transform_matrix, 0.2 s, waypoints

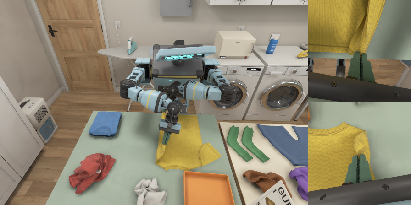R 623 -73 95, 38 -23 -89, 0 -97 25, 3. L 309 -80 50, 1 -32 -95, -1 -95 32, 3. Base. Camera 1244 -86 869, -78 -5 -62, -6 100 -1
right matrix: 0.924 0.003 0.383 0.623 0.098 -0.968 -0.231 -0.073 0.370 0.251 -0.895 0.095; gripper: 0.003
left matrix: 1.000 -0.008 0.007 0.309 -0.006 -0.949 -0.316 -0.080 0.009 0.316 -0.949 0.050; gripper: 0.003
base: 0.000 0.000 0.000

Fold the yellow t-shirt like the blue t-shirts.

right matrix: 0.923 0.002 0.384 0.623 0.123 -0.949 -0.291 -0.045 0.364 0.316 -0.876 0.084; gripper: 0.000
left matrix: 1.000 -0.008 0.006 0.308 -0.005 -0.911 -0.413 -0.070 0.009 0.413 -0.911 0.048; gripper: 0.002
